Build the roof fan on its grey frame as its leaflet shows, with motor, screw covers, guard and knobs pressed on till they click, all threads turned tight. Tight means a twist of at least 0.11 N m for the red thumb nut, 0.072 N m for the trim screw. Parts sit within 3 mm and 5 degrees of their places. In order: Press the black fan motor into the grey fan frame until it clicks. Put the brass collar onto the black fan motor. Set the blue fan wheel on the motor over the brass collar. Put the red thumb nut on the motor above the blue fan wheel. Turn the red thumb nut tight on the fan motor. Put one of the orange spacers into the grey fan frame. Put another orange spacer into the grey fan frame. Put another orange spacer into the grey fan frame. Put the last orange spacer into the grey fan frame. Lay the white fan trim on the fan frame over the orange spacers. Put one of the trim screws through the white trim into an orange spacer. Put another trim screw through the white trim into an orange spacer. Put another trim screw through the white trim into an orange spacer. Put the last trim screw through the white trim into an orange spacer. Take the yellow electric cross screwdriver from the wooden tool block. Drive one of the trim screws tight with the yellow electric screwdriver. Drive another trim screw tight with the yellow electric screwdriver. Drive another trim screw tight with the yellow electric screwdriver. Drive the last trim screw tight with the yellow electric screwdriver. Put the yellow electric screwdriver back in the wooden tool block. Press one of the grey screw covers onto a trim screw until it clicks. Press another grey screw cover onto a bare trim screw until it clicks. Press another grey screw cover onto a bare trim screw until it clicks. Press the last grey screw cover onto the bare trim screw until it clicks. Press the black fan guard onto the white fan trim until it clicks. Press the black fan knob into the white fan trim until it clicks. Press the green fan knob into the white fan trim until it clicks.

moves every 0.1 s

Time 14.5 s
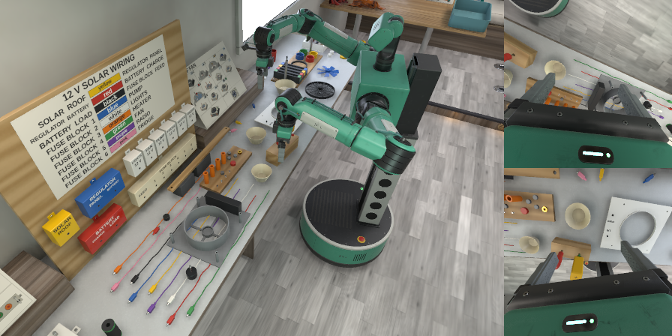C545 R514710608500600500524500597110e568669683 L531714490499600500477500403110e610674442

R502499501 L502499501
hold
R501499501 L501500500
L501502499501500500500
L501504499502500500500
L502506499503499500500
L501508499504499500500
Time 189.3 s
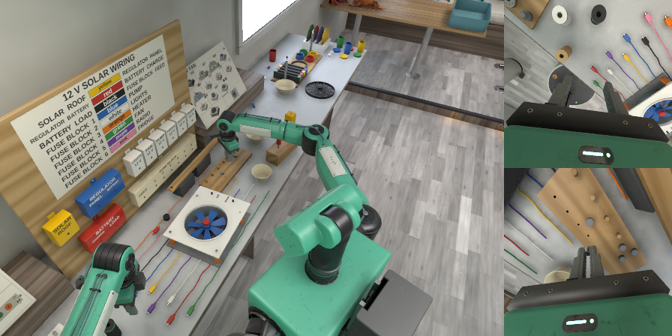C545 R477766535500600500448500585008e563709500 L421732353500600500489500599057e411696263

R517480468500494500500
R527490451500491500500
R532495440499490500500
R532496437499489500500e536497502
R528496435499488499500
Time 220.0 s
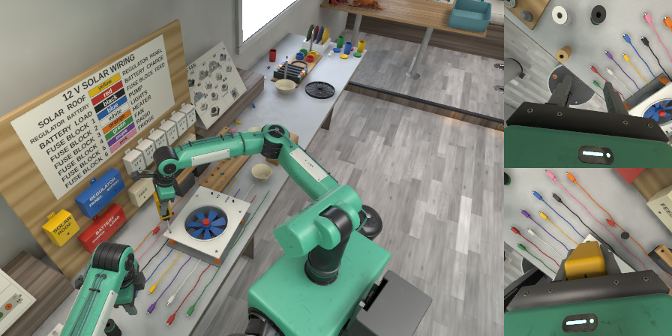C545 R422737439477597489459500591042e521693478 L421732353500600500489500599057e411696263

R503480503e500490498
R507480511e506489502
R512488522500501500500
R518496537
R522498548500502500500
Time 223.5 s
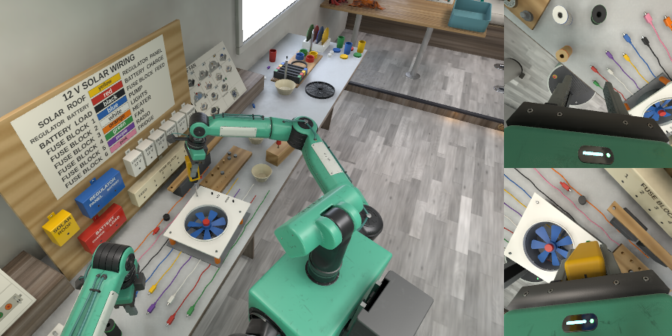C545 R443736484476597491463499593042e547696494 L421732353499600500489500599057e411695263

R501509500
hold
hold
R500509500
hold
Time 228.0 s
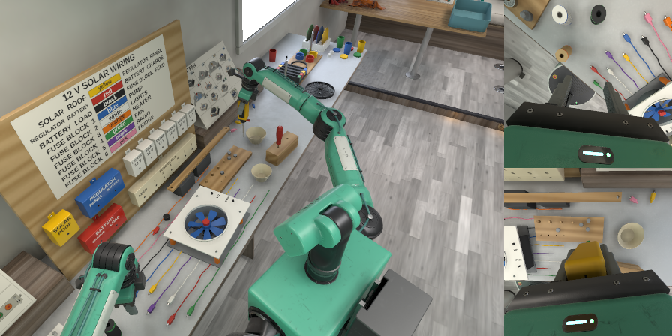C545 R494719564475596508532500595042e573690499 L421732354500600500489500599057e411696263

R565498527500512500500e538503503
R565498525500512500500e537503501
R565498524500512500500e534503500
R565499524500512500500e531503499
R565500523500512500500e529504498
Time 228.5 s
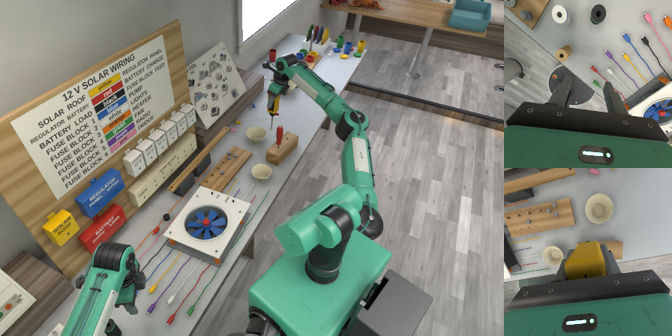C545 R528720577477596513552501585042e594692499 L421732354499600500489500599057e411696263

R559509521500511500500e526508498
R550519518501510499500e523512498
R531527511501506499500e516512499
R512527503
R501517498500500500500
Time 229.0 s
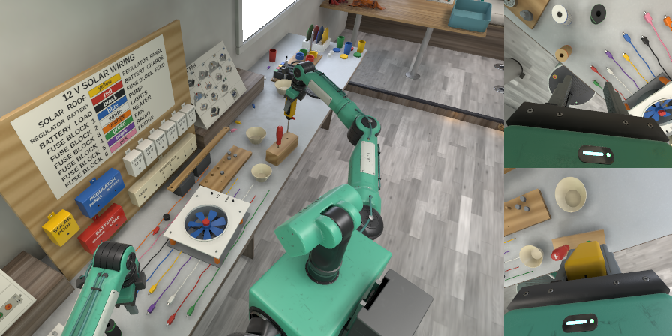C545 R546732584479596516561500579042e606697498 L421732354499600500489500599057e411696263

hold
hold
hold
hold
hold
R500497497
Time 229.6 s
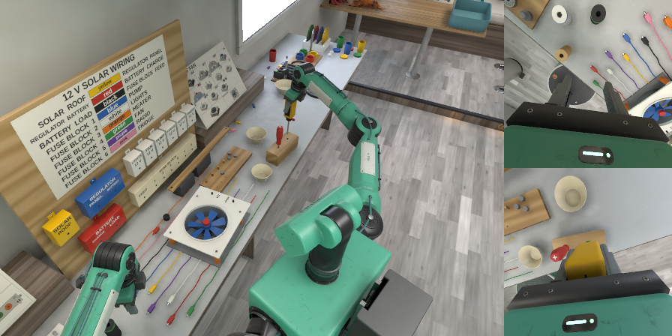C545 R546732584479596516562500579042e606698498 L421732354499600500489500599057e411696263

R499497497
hold
R500497498
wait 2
R502509497
R503521497
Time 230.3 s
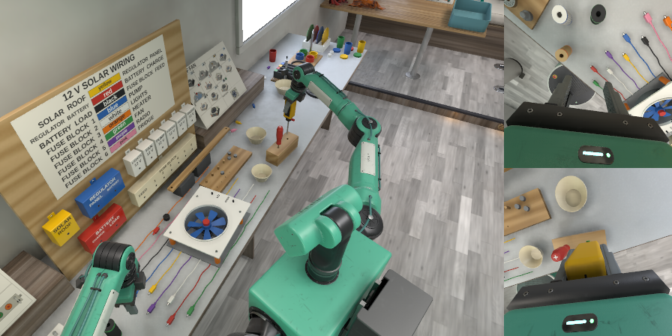C545 R546733583479596516561500579042e607699498 L421732354499600500489500599057e411696263

R503524497
R501519498
R501521498
R500527498
R500529498
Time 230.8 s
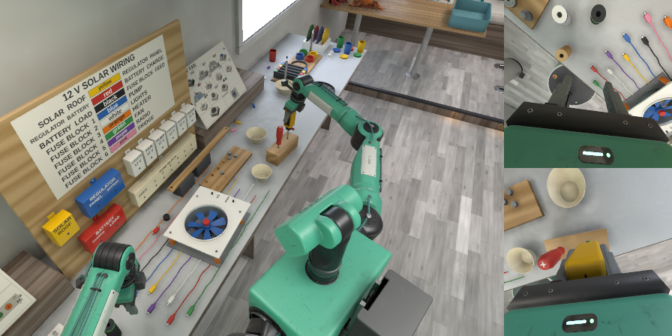C545 R546746583480596516562500579042e610704497 L421732354499600500489500599057e411696263

R500526498
R500514498e497501502
R500503498e496497502
Re497498501
R500499498499500500500
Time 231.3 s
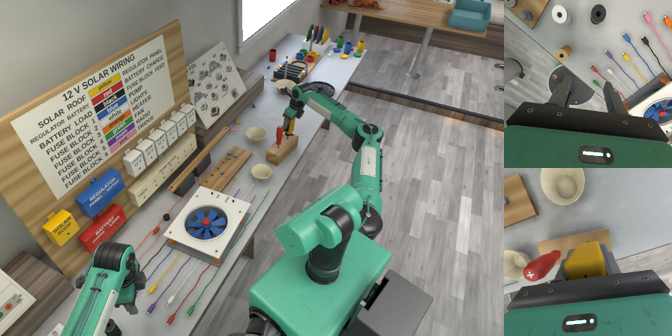C545 R546755583479596517562499579042e611706497 L421732354499600500489500599057e411696263

hold
hold
R500499498499500500504
hold
R500500498499500500520
hold
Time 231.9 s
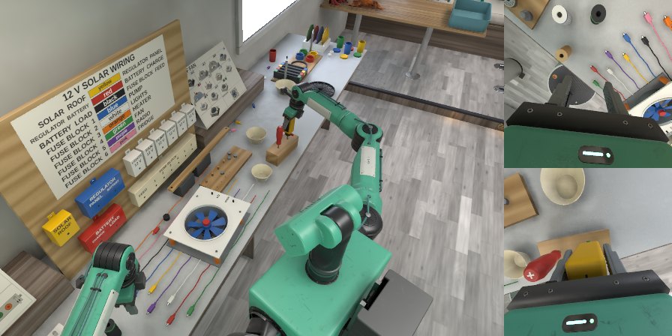C545 R546755583480597516561500579052e610706497 L421732354499600500489500599057e411696263

hold
hold
R502496498
R505483495
R509468492
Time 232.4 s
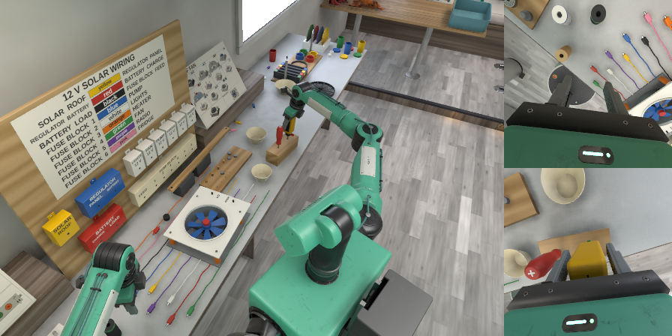C545 R547753582480597515562500579062e611705497 L421732354499600500489500599057e411696263

R512459490
R512457490
R508456491500498500500
R501458489500494499492
R480471478499479496500
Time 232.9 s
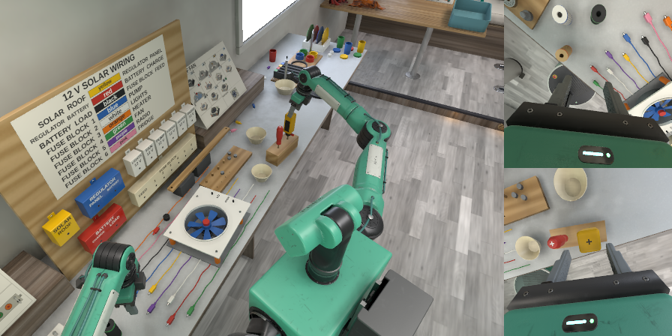C545 R551731578479597515559500581058e615700496 L421732354499600500489500599057e411696263

R461487465497464494488e476489506
R449497458497455492500e469489507
R449499457498452491492
R449499456500452491500
R450500458501453492493
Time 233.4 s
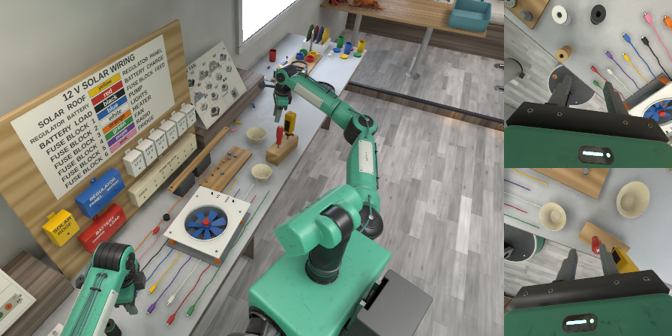C545 R527728558488599499486500599038e601696499 L421732354499600500489500599057e411696263

R452509460503454493500e466495504
R456521464503457494500
R468538474503469495500
R481553484502481497500
R493561493
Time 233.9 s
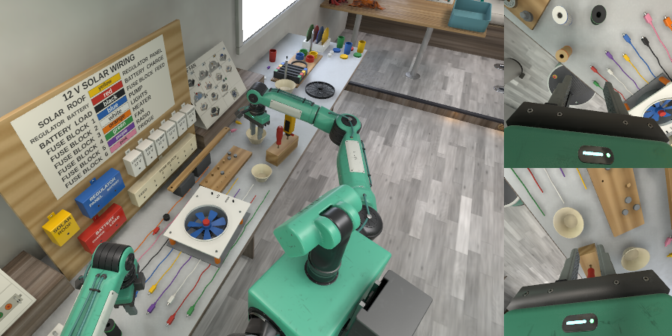C545 R507743543500600500429500570031e589699500 L421732353500600500489500599057e411696263

R499560497500497501497e502521502
R501549499500500501497
R501534499
R501517499
hold
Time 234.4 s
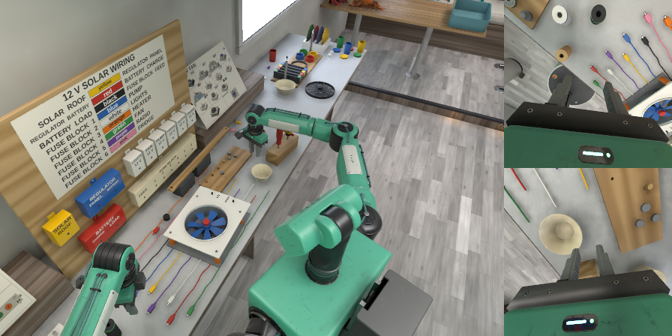C545 R506766543500600500428500569028e590707501 L421732354499600500489500599057e411696263

hold
hold
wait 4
R501500500
hold
hold
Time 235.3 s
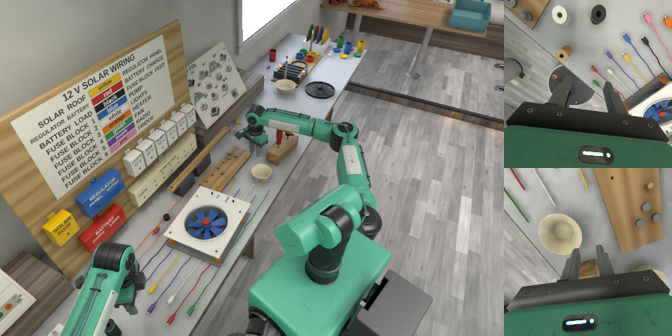C545 R506766543500600500428500569028e590707501 L421732354499600500489500599057e411696263

hold
B500496504
B502485514
B505470529
B507456542
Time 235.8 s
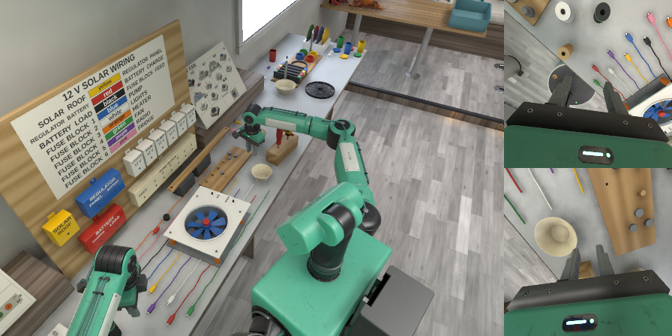C545 R501765545500600501425500566028e587707508 L424732352500600500485499599057e418696262

B509447551
B510443555
B510444554
R500498498 B508451547
B506463536
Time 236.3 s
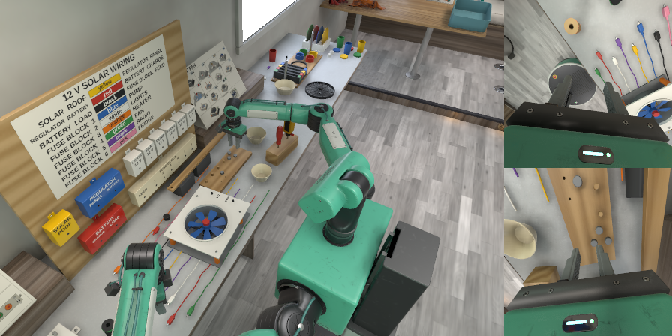C545 R480766557500600500414500551028e570707535 L439732354499600500467500594057e449696263

B503478522
hold
hold
hold
hold
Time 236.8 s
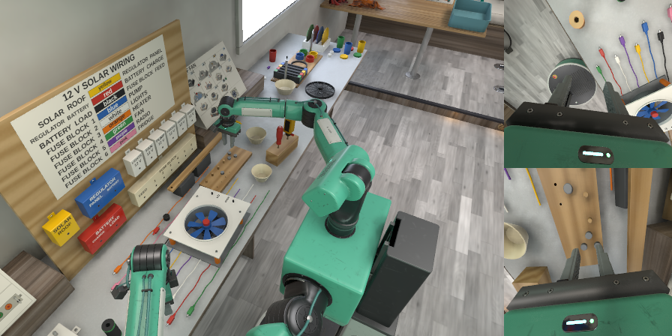C545 R475766558500600500412500548028e566707540 L442732353500600500463500593057e456696263

hold
hold
hold
hold
R501506498494500503500
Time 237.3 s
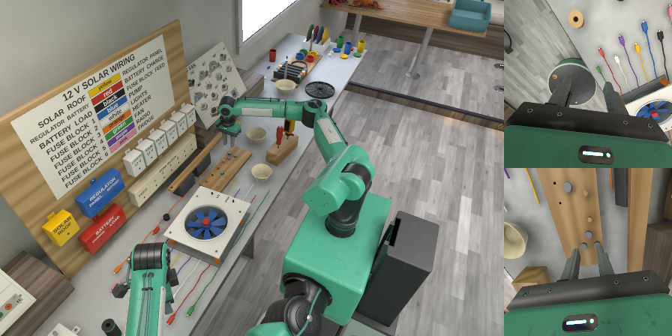C545 R475766558500600500412500548028e567707540 L442732354499600500463500593057e456696263

R501514499488500507500
R502522500488500506500
R501524499492500504500
R500516498
R501505499
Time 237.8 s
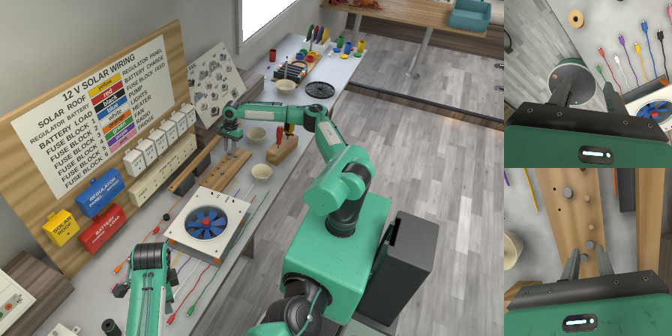C545 R475776558492599485412500548028e569714541 L442732354499600500463500593057e456696263

R501498499500500501500
hold
R501501500
R499512499
R497523498
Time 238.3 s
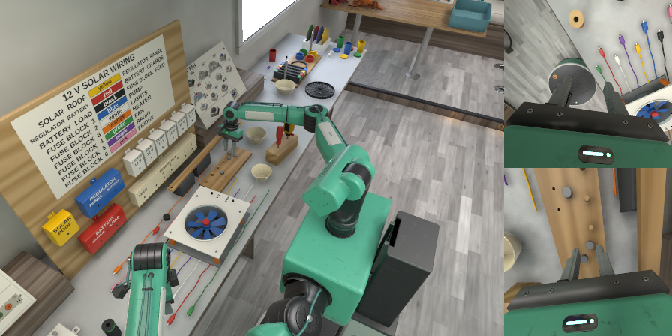C545 R475778558491598485412500548028e569715541 L442732354499600500463500593057e456696263

R498527498e493509498
R499523499e494507498
R500513499
R501504499
hold
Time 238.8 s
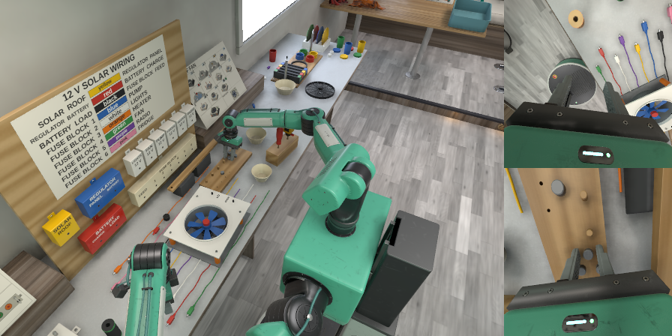C545 R474787558491598485412500548028e567718540 L442732354499600500463500593057e456695263

R501499499500500500472
hold
hold
hold
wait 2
R501483500
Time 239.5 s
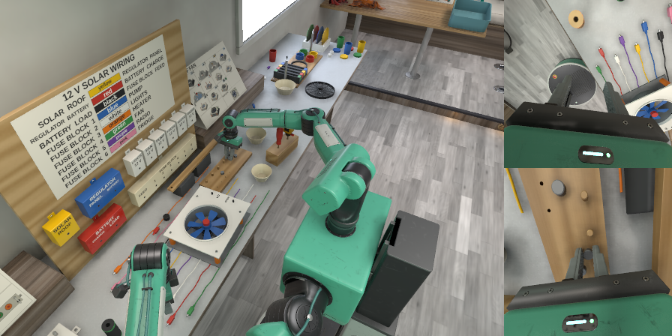C545 R474787558492598485412500548017e567718540 L442732354499600500463500593057e456695263

R501466500
R501456500
R500456497e499483500 Le499500502
R496460489500497500500e495484499
R492467477500493500500e492486498
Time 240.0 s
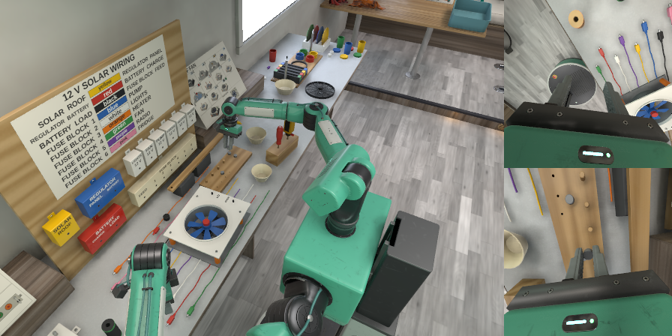C545 R474768556491598485411499547017e568711541 L442732354499600500463500593057e456695263

R485480459500488500500
R480490445500484500500
R477496439500483500500
R476497439500483500500e468497491
R477497439500482500500e466496489
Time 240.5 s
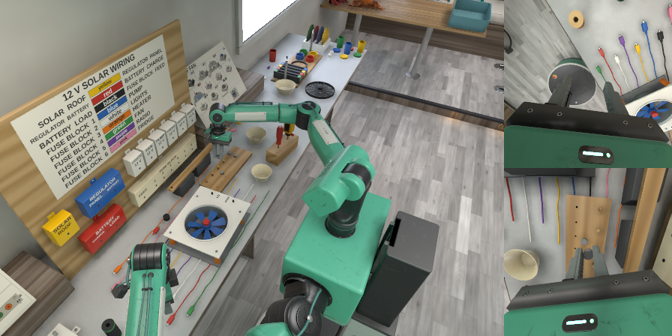C545 R464762533495599484403499525017e558708538 L442732354499600500463500593057e456696263

R477496438500482500500e464498487
R477496438499482500500e462499485
R477497439499483500500e460499483
R477497440500483500500e460498480
R477497440500482501500e459499477
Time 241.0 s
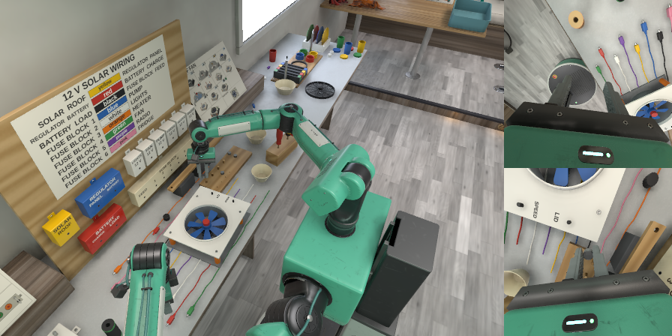C545 R449761498502599483401500489017e539706530 L442732354499600500463500593057e456695263

R478498439500482500500e457502473
R477496440500483500500e458499470
R477497440500483500500e457501466
R477496440499483501500e458499463
R477496440499482501500
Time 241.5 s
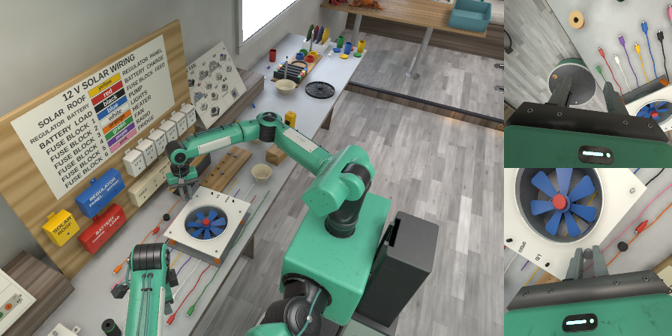C545 R436760466507598484409500458017e517706514 L442732353499600500463500593057e456695263

R478498441500482501500
R478498442500483500500
R480501447500485500500e466501452
R487510465500490501500
R494518484500495502500
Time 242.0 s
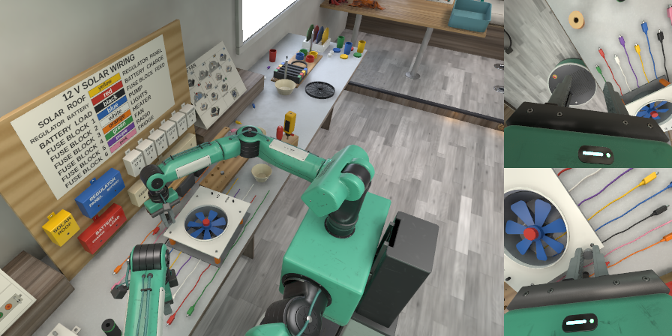C545 R425761439512598487424501435017e500707493 L442732353500600500463500593057e456695263

R500515497
hold
hold
hold
R500510502
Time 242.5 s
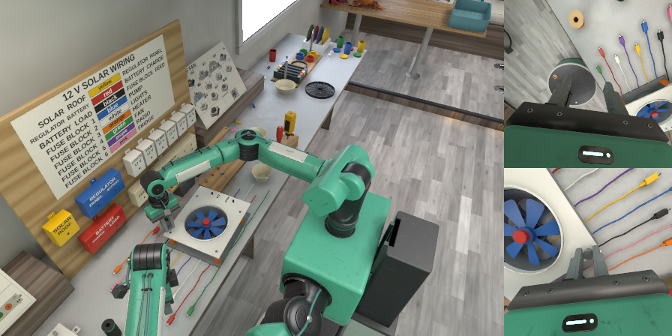C545 R425765438511599487425500434017e499709492 L442732353500600500463500593057e456695263

R499521504
R500522503
R501515501
R502511500
R502511500
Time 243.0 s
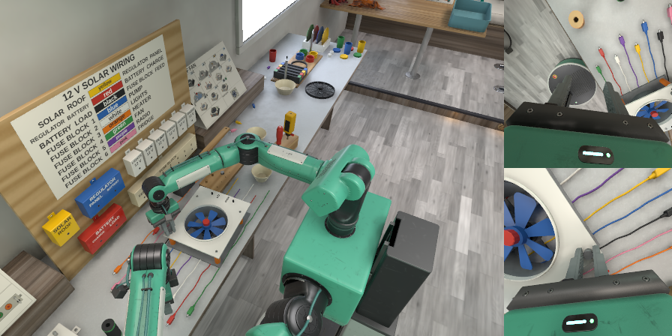C545 R424773439511599487425500434017e499714492 L442732353499600500463500593057e456695263

R501509500e499503498
hold
hold
hold
R501503500
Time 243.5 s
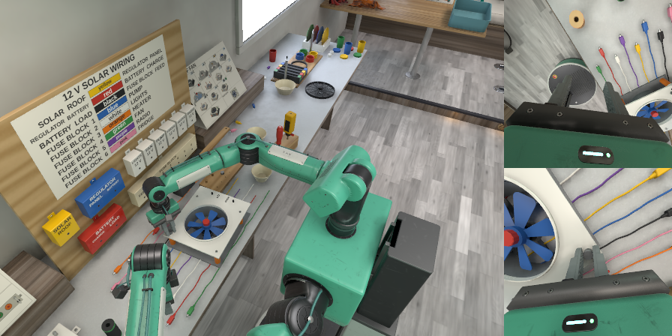C545 R424773439511599487425500434017e499713492 L442732353499600500463500593057e456695264

R501498500
R501497500
hold
hold
hold
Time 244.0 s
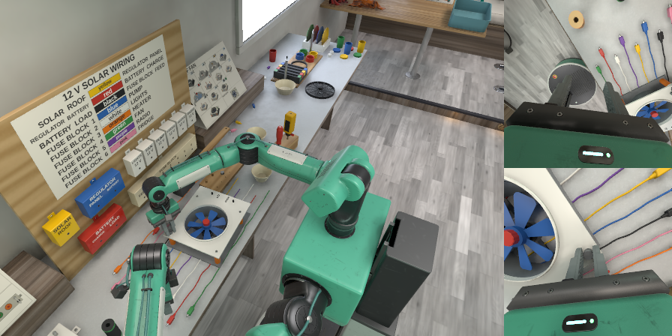C545 R424773439511599487425500434017e499713492 L442732353500600500463500593057e456695263

R501497500500500500512
hold
R501497500
hold
R501496500
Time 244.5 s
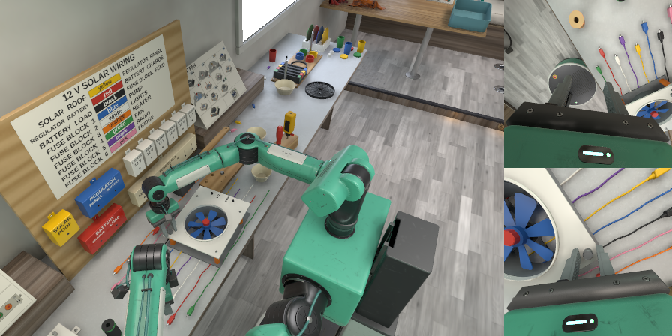C545 R424773439511599487425500434029e499713492 L442732353499600500463500593057e456695263

R501483500
R503470503
R510470520501503501500e510484516
R518480539501506501500e520486531
R525490553502508502500e530492542
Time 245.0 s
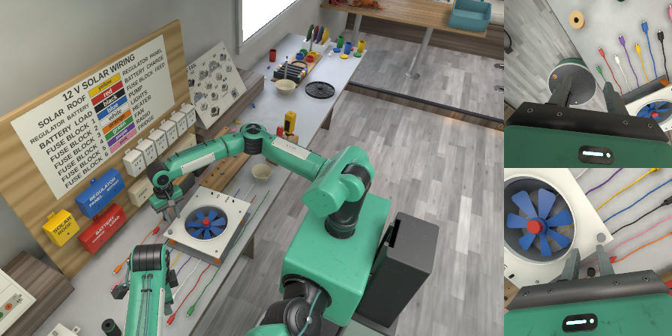C545 R429762449509599488421500438029e504707499 L442732353500600500463500593057e456695263

R528496559502509502500e535496544
R528499560502510501500e538500542
R528500560503510501500e537499537
R528500560503509501500e540500535
R529499561503509501500e541499532
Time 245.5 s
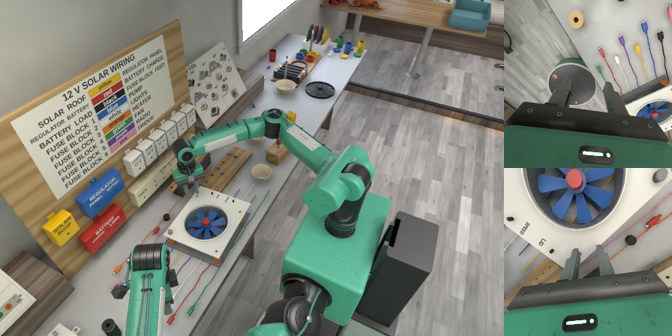C545 R442761477505599491413500451029e524705521 L442732353500600500463500593057e456695263

R529499562503510501500e540498528
R529499561503510501500e540500525
R528499561503510501500e540500522
R528500561503509501500e539500519
R528500561503509501500e536502516
